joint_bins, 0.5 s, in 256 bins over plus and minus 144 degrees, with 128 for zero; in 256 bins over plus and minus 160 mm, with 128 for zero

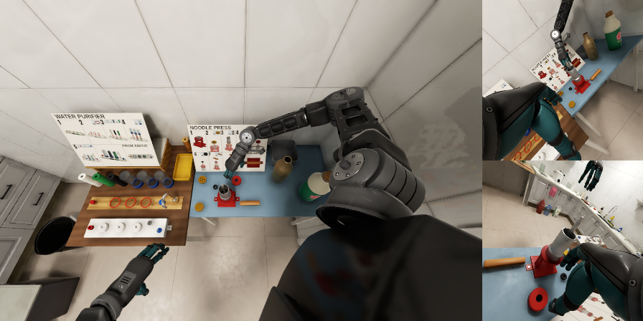R joints 19 73 -56 101 106 -40 -74, 377 -320 155, 0 1 -100, 26 97 1, 70, tips 15 4 124, 24 90 126, 6 89 125, -10 40 66. L joints 19 54 -35 126 72 -67 -28, 385 147 312, 1 0 -100, -24 97 0, 96, tips 15 12 123, 21 -106 124, 4 -106 125, -13 -107 122. Torso joints 613. Base. Head -60 63. Camera 191 -55 917, 23 -39 -89, -87 -50 0

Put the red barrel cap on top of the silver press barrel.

137 114 124 112 124 102 97 188 128 128 128 128 128 128 128 128 128 128 128 128 128 128 128 128 128 128 128 255 128 128 128 128 128 128 128 128 128 128 128 128 128 128 128 128 128 128
